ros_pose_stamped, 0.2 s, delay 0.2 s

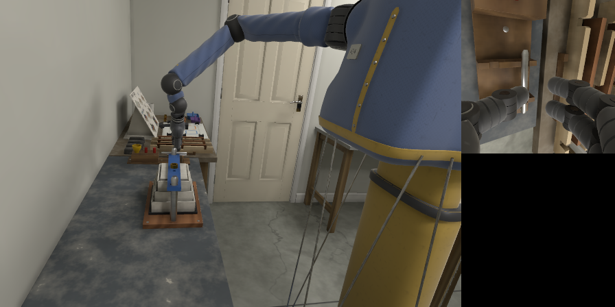R 605 -704 83, -2 -50 -87, -2 -87 50, 20, tips 0 -22 176, 15 20 178, -15 20 178. Camera 671 724 551, -22 -92 -33, -97 20 9
pose: {position: {x: 0.6047, y: -0.7036, z: 0.0832}, orientation: {x: 0.966, y: -0.011, z: -0.010, w: 0.258}}
gripper: {position: 0.0200}
thumb: {thumb_x: 0.0000, thumb_y: -0.0223, thumb_z: 0.1765}
index: {index_x: 0.0152, index_y: 0.0203, index_z: 0.1778}
middle: {middle_x: -0.0152, middle_y: 0.0201, middle_z: 0.1778}

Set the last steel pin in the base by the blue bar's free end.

pose: {position: {x: 0.6034, y: -0.7052, z: 0.0824}, orientation: {x: 0.966, y: -0.013, z: -0.006, w: 0.258}}
gripper: {position: 0.0202}
thumb: {thumb_x: 0.0000, thumb_y: -0.0217, thumb_z: 0.1766}
index: {index_x: 0.0152, index_y: 0.0204, index_z: 0.1778}
middle: {middle_x: -0.0152, middle_y: 0.0202, middle_z: 0.1778}
